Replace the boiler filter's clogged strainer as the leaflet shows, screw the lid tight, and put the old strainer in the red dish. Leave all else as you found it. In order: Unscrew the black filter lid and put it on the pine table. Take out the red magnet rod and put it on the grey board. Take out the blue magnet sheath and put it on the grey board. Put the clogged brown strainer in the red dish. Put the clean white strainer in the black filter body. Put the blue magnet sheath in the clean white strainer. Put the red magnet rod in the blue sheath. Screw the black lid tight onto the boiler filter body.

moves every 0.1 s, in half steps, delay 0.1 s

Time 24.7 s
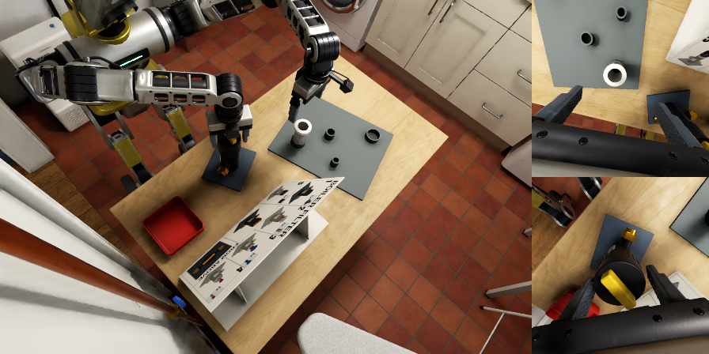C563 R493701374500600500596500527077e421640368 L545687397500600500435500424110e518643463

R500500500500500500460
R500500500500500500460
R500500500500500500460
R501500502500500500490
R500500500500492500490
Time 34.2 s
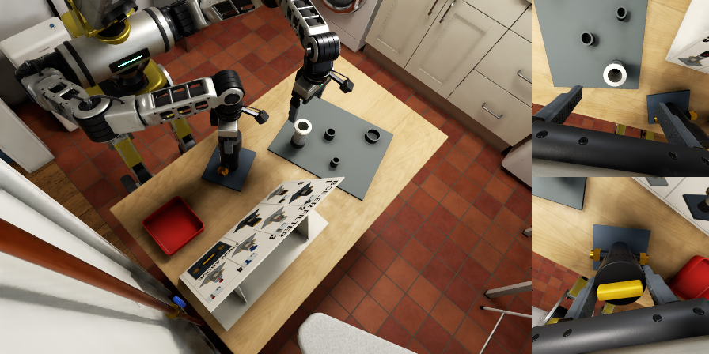C563 R493698374500600500499500400065e423656358 L545687397500600500435500424110e518643463

R496442501
R482448494
R466466487 L497500500500500500496
R446488480e452484457 L488500495499502498500
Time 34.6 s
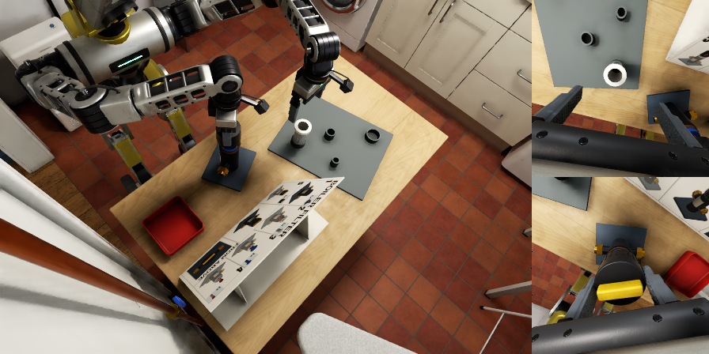C563 R491688374500600500500500400065e423651360 L545687397500600500435500424110e518643463

R435502476 L474500488496504498488
R446512480 L449502478493510495500
R464520486 L425504467494514492487
R472530489 L409504462492516491500
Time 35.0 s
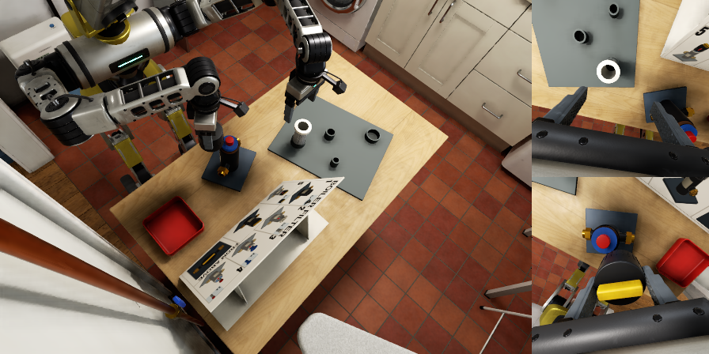C563 R479687369501600500499500400065e412650350 L539687394502600498432500427096e518643464

R468538488 L401504458491518492487e485480492
R454554484 L397504456489520493500e483476486
R443568480 L397504456489520493488e482478479
R438576477 L397504456489518493500e479480473
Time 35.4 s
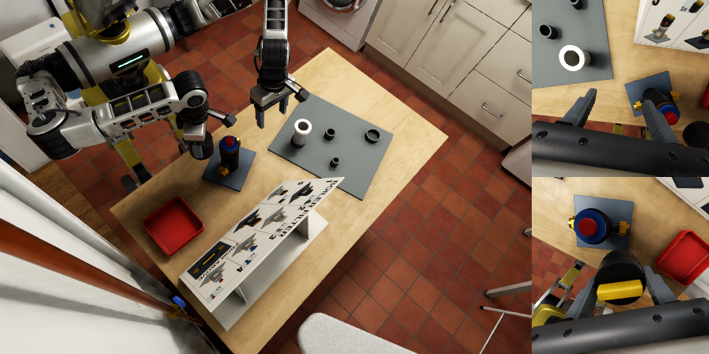C563 R472696366500600500499500400065e405654342 L519688385508599491423500437070e515638462

R437578475 L400504457489518493493e476480468
R437578475 L415506465490516495500
R438578477 L435512474493512495500
R445574481 L463520484496508498500
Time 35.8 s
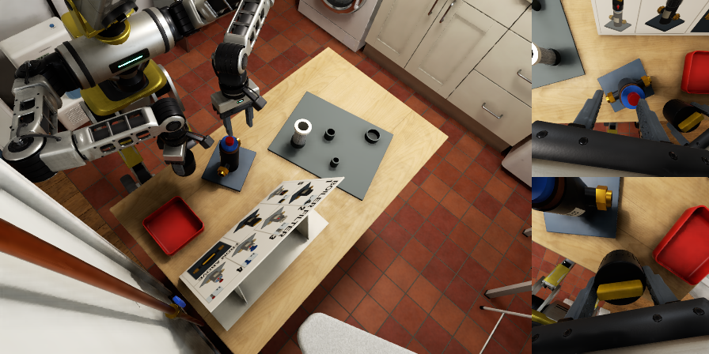C563 R460710362501600500499500400065e392662333 L500689377511598483416500446051e510634456

R456566485e457526484 L482522492497504500500
R474550491 L496516498
R489532496
R499516498
